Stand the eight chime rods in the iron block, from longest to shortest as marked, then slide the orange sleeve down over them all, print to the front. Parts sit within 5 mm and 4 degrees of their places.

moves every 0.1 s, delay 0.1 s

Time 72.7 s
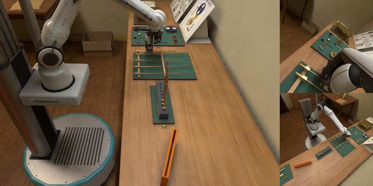C542 R519675554503600499497501600000t521555676i534576678m509576677r486557584l470558576e440560487

R499477493496504495500r499501496l500501497
R498475489494507492500
R498475483492508490500
R500475478490509488500r500502499l500500499
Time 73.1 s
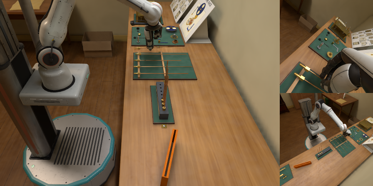C542 R519666550512599492505507600000t521555676i534576678m509576677r486558581l469559573e428553484

R501478473490510487500
R502479469490510487500
R502480464490510487500r499502499
R504481460490510487500
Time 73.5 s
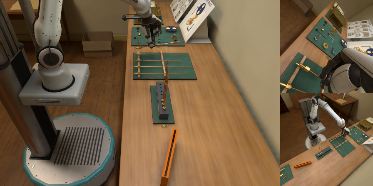C542 R521657537527593476522518596000t521555676i534576678m509576677r486560580l469559572e414548478

R504483456489510487500
R505485455489510488500
R505486453489510488500
R506488451489510487500
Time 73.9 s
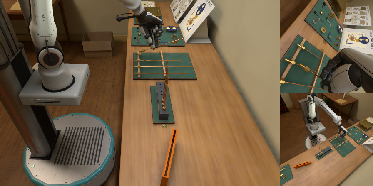C542 R524649514539581456543526587000t521555676i534576678m509576677r485561579l469559572e403546473

R506490450489510487500
R506491451489510488500
R506492451489510488500
R505494452489509488500
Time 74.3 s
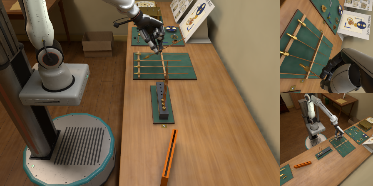C542 R527645492544566440560528575000t521555676i534576678m509576677r485561579l469559572e396545469

R504496454489509489500
R505497455489510489500
R505498456490510488500
R504500455489510487500
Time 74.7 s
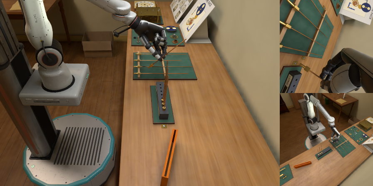C542 R530643472544550426574526562000t521555676i534576678m509576677r485561579l469559572e395545469

R504501455489510487500
R504502458489510487500
R503504461488510487500
R502505465488510487500
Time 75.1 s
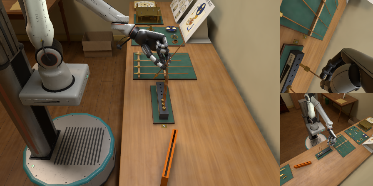C542 R531642454540530413587519546000t521555676i534576678m509576677r485561579l469559572e403546471

R501506469489511487500
R500508473489511487500
R499509478489510487500
R498509484490509489500
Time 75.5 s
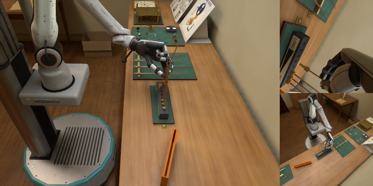C542 R531644443531513406594509532000t521555676i534575678m509576677r485561579l469559572e419549475

R498508489491507491500
R498505493493505494500
R498503496496503497500
hold
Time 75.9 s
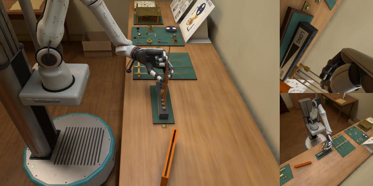C542 R530646439523501403597500523000t521555676i534575678m509576677r485561579l469559572e430553479

hold
hold
R500502500499500498500
R501505500498500497500
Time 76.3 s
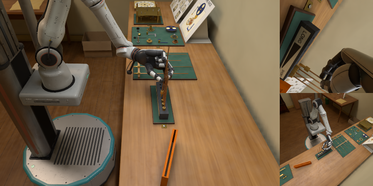C542 R530647438522499403597500522000t521555676i534575678m509576677r485561579l469559572e432554479

R500504500498500498500
hold
hold
hold
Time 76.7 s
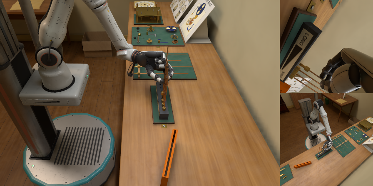C542 R530648439522497403597498523000t521555676i534575678m509576677r485561579l469559572e434555480

hold
R500500499
R500501499
hold
R499501499
R499502500
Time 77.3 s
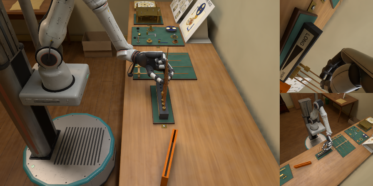C542 R530648438522497403597498522000t521555676i534575678m509576677r485561579l469559572e435556480

R499502500
R499502500
R499502499
R499503499
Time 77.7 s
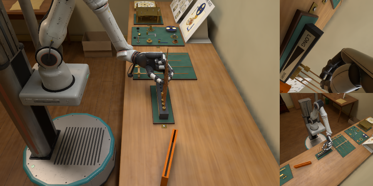C542 R530650439522497403597498523000t521555676i534575678m509576677r485561579l469559572e436557480

R499504499
R499505500
R499505500
R499504499
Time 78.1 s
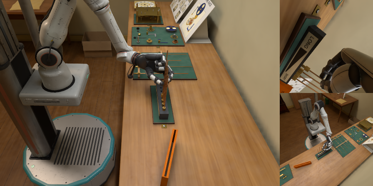C542 R530652439522497403597498522000t521555676i534575678m509576677r485561579l469559572e438558481

R500504499
R500504499
R499503500
hold
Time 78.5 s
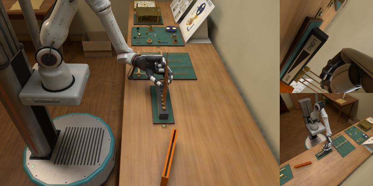C542 R530654438522497403597498522000t521555676i534575678m509576677r485561579l469559572e440559481

hold
R499500499
hold
hold
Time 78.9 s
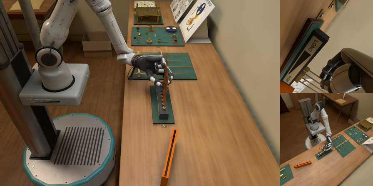C542 R530655438522497403597498523000t521555676i534576678m509576677r485561579l469559572e440559481

hold
Rt501507498i499497499m500497499
R499500500t501500500i500499500m500499500
Rt500499500i500501500m500501500
Rt500499500i500502500m500502500
R499497502t500499500i500503500m500503500
R498494505t500501500i500499500m500499500
R496491510501500501500t500499500i500502500m500502500r500499501l500499501
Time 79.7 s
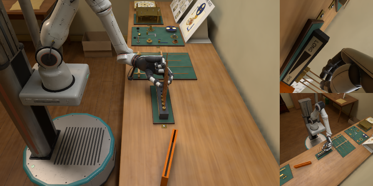C542 R530654439522497403597498523004t521553676i534578678m509579678r485561579l469559572e439559482

R495489514502499502500i500503500m500503500r500498506l501498505
R495487518503497504500r500498505l501498504
R494488519505495506500r500498509l501498507
R493490520507493509500
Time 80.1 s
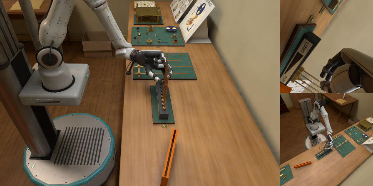C542 R528649447527502404596503527007t521552676i534581678m509581678r486558586l469556578e429553482

R494491520509492511500t500499500r500499507l501499505
R494492522510491512500r500500503
R494493523511491512500r500500503l501500503
R494495525511490512500
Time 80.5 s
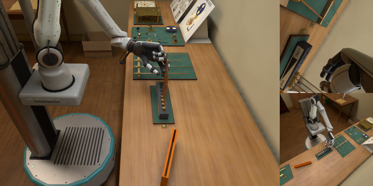C542 R527647456536517408591514538008t521551676i534581678m509581678r486557593l470555583e411547476

R496496527511490512500
R496497529511491512500
R496497531510491512500
R496498531510490512500
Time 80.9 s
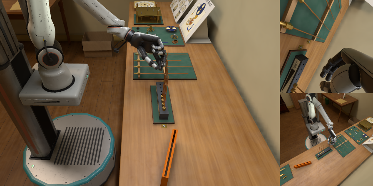C542 R525647471544539419580524555008t521551676i534581678m509581678r486557594l470555585e399545471

R497499532511491512500
R498501531511491512500
R498501530510491512500
R498501528509492511500
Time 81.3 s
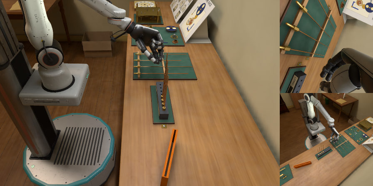C542 R524649484546555431568528568008t521551676i534581678m509581678r486557594l470555585e394545469

R499502525509493510500
R500504523509493510500
R500504522508493509500
R499505522508494509500
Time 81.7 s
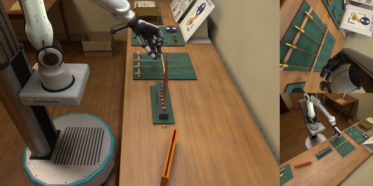C542 R523650496544569443555529578008t521551676i534581678m509581678r486557594l470555585e396545470

R499506522508493510500
R499507522508493510500
R499508522509493511500
R499510523509492512500
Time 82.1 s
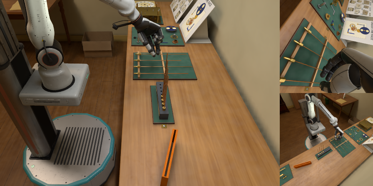C542 R523653507540580455543527586008t521551676i534581678m509581678r486557594l470555585e402546472

R500511523510491513500
R499512522511490513500
R500513520511490513500
R500514518510491513500
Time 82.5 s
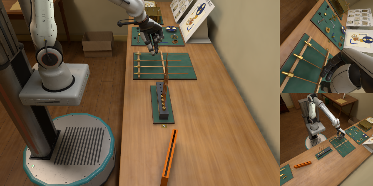C542 R522658518530591472526521594008t521551676i534581678m509581678r486557594l470555585e413547475

R501515515510491514500
R501516511511491513500
R501516508511491513500
R500515505509492511500
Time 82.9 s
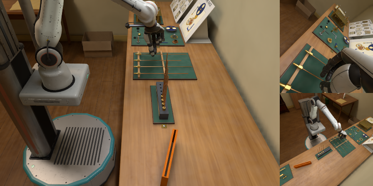C542 R522666526513599490507509599008t521551676i534581678m509581678r486557594l470555585e428552477

R500512503508494509500
R500509501506496507500
R500506499503497505500
hold
